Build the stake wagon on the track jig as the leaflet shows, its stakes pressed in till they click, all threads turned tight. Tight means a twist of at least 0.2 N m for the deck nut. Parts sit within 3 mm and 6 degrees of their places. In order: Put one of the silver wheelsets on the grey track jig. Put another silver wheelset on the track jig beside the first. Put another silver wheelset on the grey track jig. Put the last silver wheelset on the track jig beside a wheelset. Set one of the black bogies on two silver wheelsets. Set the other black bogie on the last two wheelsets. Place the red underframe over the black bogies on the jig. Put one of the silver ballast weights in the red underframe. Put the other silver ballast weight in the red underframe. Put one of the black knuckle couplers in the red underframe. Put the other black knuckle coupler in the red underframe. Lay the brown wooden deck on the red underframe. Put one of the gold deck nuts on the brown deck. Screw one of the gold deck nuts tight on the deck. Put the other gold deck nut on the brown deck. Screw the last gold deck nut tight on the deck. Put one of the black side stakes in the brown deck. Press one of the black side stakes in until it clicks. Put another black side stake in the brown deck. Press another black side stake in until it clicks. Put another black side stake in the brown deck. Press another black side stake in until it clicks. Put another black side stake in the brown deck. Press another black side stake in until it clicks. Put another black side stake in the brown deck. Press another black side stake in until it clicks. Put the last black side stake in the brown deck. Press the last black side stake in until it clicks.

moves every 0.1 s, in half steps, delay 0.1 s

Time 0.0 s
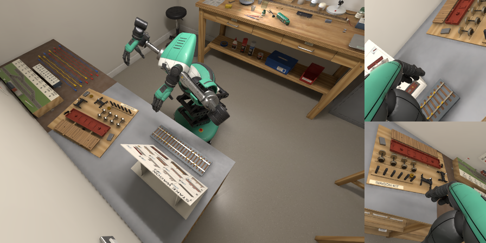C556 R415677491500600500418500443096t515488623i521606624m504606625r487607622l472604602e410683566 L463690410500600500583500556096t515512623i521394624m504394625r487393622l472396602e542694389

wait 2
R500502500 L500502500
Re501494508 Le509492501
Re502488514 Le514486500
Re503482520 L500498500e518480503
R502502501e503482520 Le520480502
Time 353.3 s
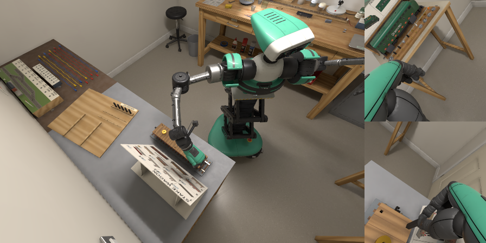C556 R512711329501600500577499436000t514544624i516554626m506544566r490540559l479540553e490668426 L750699410500600500455500589096t515512623i521394624m504394625r487393622l472396602e722702497

Rm500501498r499501499
Rr500501499l500501499
R500498500r500502499
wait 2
R496486502
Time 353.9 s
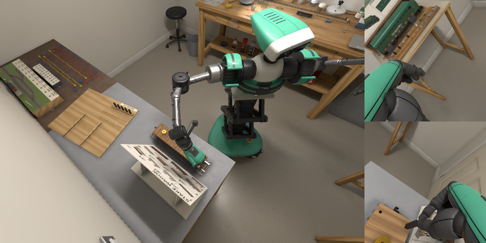C556 R512709329501600500577499436000t514544624i516553626m506545563r490543556l478542551e490668425 L749698410500600500455500589096t515512623i521394624m504394625r487393622l472396602e722702496

R488476506t501504499i501495499
R466478518t501503499i501496499m500500502r500500501l500499501
R441492529t501503498m500499503r500499503l501499502
R422520538500498500500m500499504r500499503l501499503
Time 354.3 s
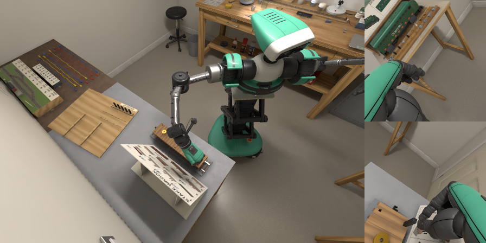C556 R509706331501600500577499436000t514543625i516554626m506545563r490543556l478542551e490668427 L750699410500600500455500589096t515512623i521394624m504394625r487393622l472396602e722702496

R419544539r500499503
R439560531501498498500
R463558518m500500501
R485544507i501497499
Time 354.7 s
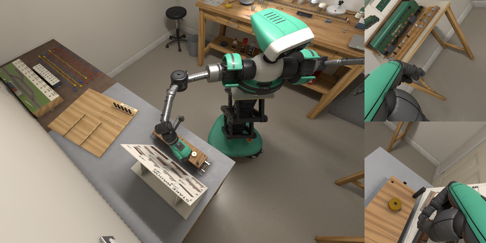C556 R495713337501600500577499437000t515542624i517553626m506544567r490541560l479541554e488670432 L749698410500600500455500589096t515512623i521394624m504394625r487393622l472396602e722702496

R495526504
R500510500l500500501
hold
Rt500504499
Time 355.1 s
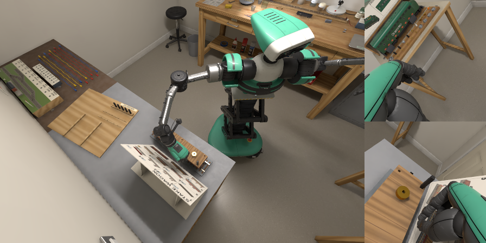C556 R493719338501600500578499437000t515542624i517554626m506544568r490541560l479540554e488671433 L750698410500600500455500589096t515512623i521394624m504394625r487393622l472396602e722702496

hold
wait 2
R500510500
R500520500
R502526501
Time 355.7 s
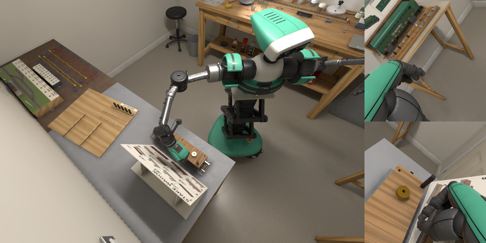C556 R493720338501600500578499437000t515542624i517554626m506544568r490541560l478540555e488672433 L750698410500600500455500589096t515512623i521394624m504394625r487393622l472396602e722702496

R502522501
R500514503i500497499
R502506504
R504502505
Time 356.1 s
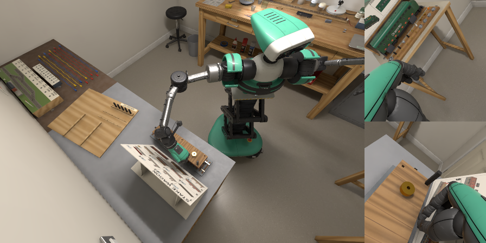C556 R493724339501600500578499437000t515542624i517554626m506544568r490541560l478540555e488672433 L749698410500600500455500589096t515512623i521394624m504394625r487393622l472396602e722702496

R505500506
R505500506t501503499
hold
R502500504
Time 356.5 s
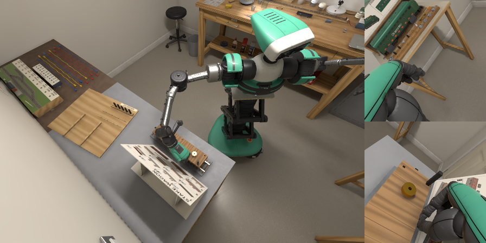C556 R494725339501600500577499437000t515542624i517554626m506544568r490541560l478540555e487672434 L749698410500600500455500589096t515512623i521394624m504394625r487393622l472396602e722702496

Rt501508497i501493497
R497500498t501511496i501489496m500500498r500501498l500500498
R495498494i502489496m500500497
R495498494i502490497r500501497l500501498
Ri502489496m500501498l500501498
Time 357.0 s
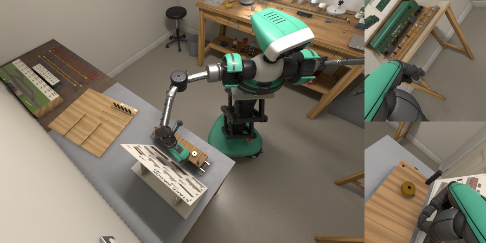C556 R494725339502600500578499437000t514543624i517553625m506544566r490542559l478541554e488672433 L750698410500600500455500589096t515512623i521394624m504394625r487393622l472396602e722702496

Rt502511496m500501498r499501498
Rt502512496i501488495
Rl500500499
R500492500t502510497i501491496l501500500
R500478500t501499499i500500499m500499504r501498503l501498502
